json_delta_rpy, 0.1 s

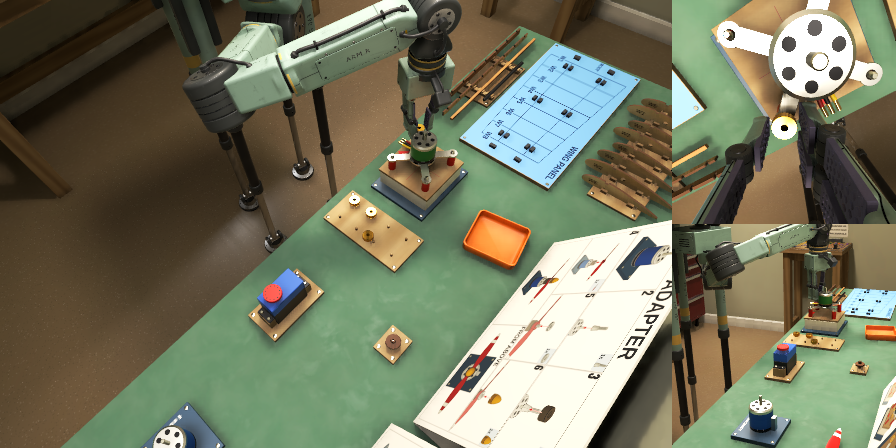R 621 90 967, 0 0 -100, -30 -95 0, 25. Camera 1095 -364 1648, -47 24 -85, 56 83 -8

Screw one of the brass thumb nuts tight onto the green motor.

{"arm": {"position": {"x": -0.3, "y": -0.3, "z": 0.5}, "rotation": {"roll": -0.1, "pitch": 0.0, "yaw": 12.9}}}
